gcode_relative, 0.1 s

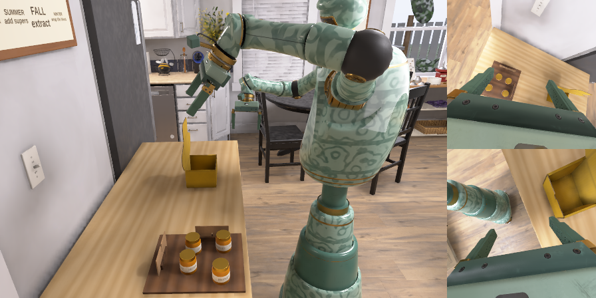R 408 -211 1110, -2 37 -93, 100 7 0, 110. L 430 424 1399, 61 8 -79, 35 -92 18, 110. Base. Camera 142 1168 1597, 24 -89 -39, -97 -25 -3

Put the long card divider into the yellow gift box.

M100 (base) 13.9 -2.4 1.0
